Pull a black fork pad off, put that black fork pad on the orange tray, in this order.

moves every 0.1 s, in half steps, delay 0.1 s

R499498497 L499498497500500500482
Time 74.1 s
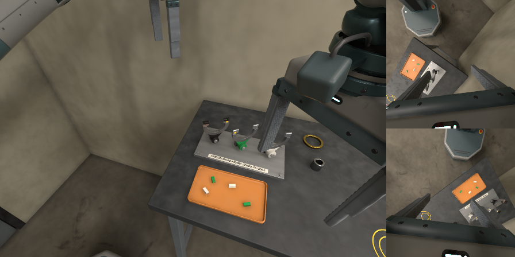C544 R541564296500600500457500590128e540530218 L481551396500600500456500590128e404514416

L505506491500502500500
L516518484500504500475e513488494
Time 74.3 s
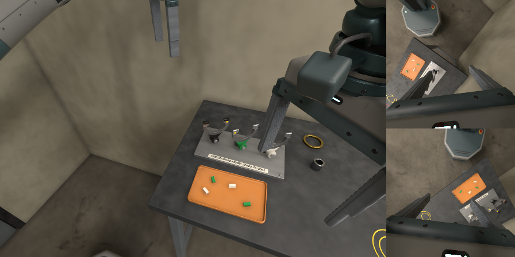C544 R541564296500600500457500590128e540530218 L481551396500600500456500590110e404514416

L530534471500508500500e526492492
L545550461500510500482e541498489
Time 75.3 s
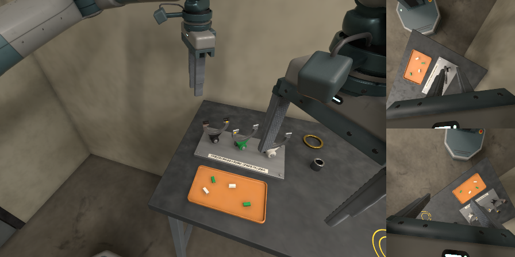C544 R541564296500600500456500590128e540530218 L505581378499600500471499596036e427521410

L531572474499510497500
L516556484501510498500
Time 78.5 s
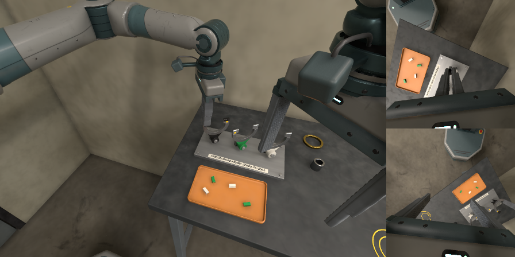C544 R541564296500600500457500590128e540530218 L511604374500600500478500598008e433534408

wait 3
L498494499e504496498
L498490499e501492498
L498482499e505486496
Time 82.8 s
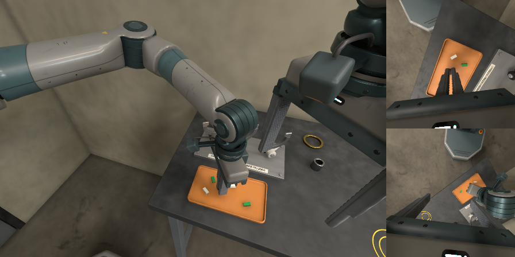C544 R541564296500600500456500590128e540529218 L522627326500600500477500597008e462545385

L498516499
hold
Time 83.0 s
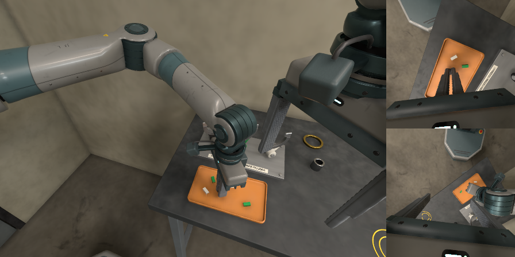C544 R542564296500600500456500590128e540530218 L522630326500600500477500597008e463546385

hold
hold
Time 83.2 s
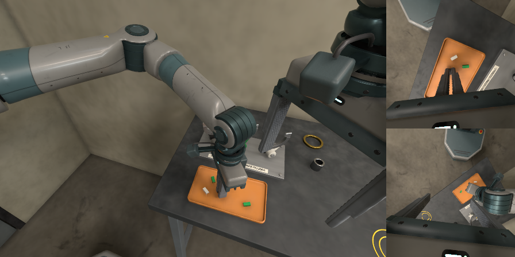C544 R541564296500600500456500590128e540530218 L522631326500600500477500597008e463547385

hold
hold
L497502501
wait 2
L497502501500500500514
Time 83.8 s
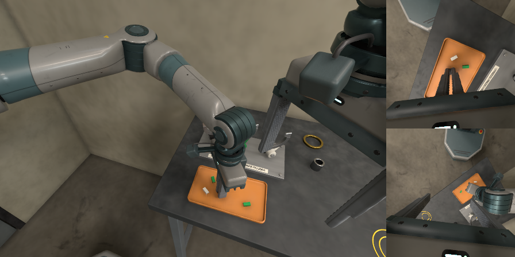C544 R541564296500600500456500590128e540530218 L522631326500600500477500597008e463547385

hold
hold
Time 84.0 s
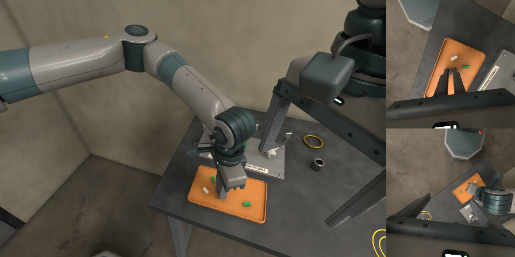C544 R541564296500600500456500590128e540530218 L522632326500600500477500597022e463547385

hold
L498490499
L498474499
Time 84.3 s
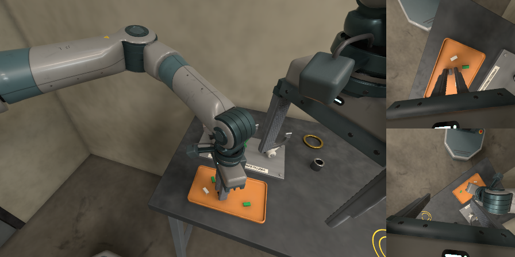C544 R541564296500600500456500590128e540530218 L522632326500600500477500597022e463547385

L498448499500500500508
L498422499
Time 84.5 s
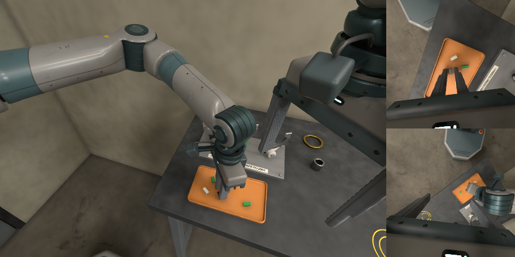C544 R542564296500600500456500590128e540530218 L522629326500600500477500597024e462545385

L498398499500500500518
L498376499e498430499
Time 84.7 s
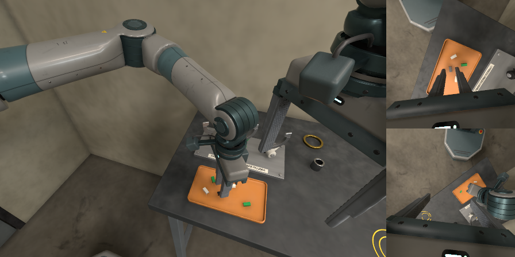C544 R541564296500600500456500590128e540530218 L522624326500600500477500597042e462544385

L498376499500500500508e497428498
L498392499
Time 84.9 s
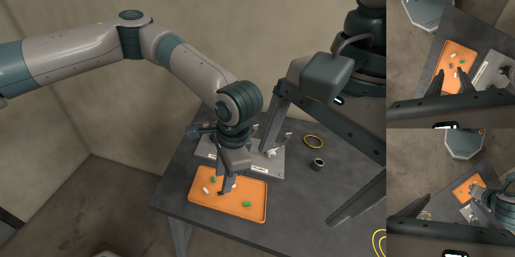C544 R541564296500600500456500590128e540530218 L522611326500600500477501597050e462535386

L497426498
L498458499
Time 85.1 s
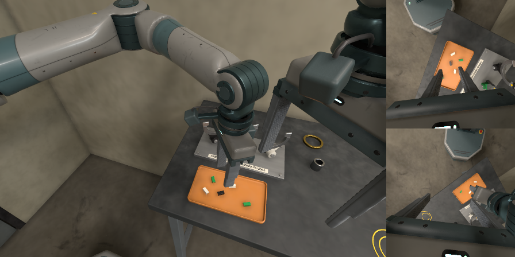C544 R541564295500600500457500590128e540530218 L522605326501600500477501597050e461532386

hold
hold
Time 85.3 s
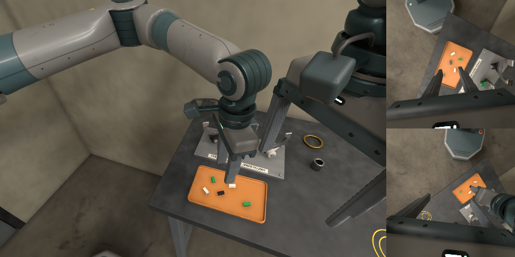C544 R541564296500600500456500590128e540530218 L522602326500600499477501597050e461530386

hold
hold
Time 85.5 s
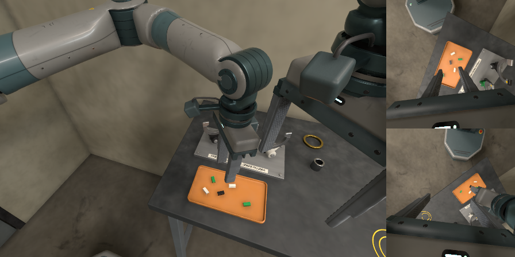C544 R542564296500600500457500590128e540530218 L522602326500600499477501597050e461530386

hold
hold
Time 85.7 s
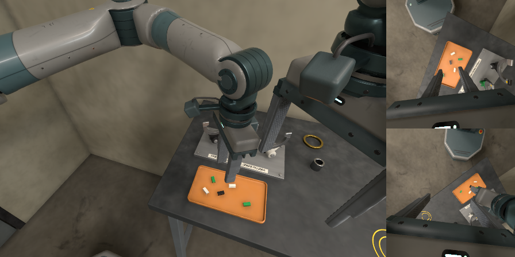C544 R541564296500600500457500590128e540530218 L522602326500600499477501597050e461530386

hold
hold
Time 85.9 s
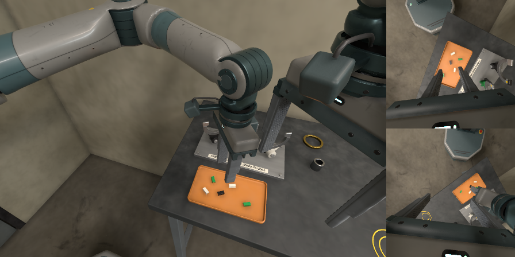C544 R541564296500600500457500590128e540530218 L522602326500600499477501597050e461530386

hold
hold
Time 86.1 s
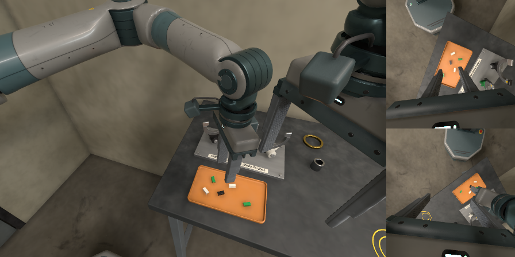C544 R542564296500600500457500590128e540530218 L522602326500600499477501597050e461530386

done
